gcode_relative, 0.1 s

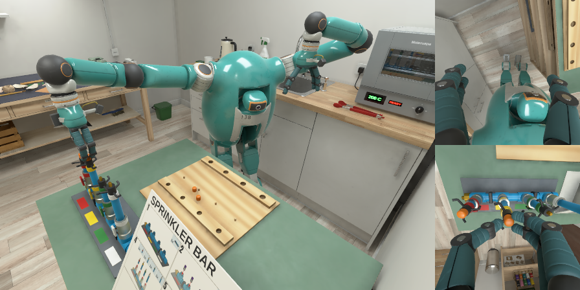R 400 -701 245, 11 4 -99, 90 42 12, 12, tips 0 -15 143, 12 14 146, -12 14 146. L 325 97 330, 0 0 -100, 0 -100 0, 126, tips 0 75 145, 12 -74 147, -12 -74 147. Base. Camera 1057 -547 635, -79 31 -53, 36 93 2

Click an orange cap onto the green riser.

T1 G91 G1 X0.0 Y0.5 Z0.1 A0.0 B0.0 C0.0 S12.9
T1 M100 (index) 0.0 1.9 0.4
T1 M100 (middle) 0.0 1.8 0.3
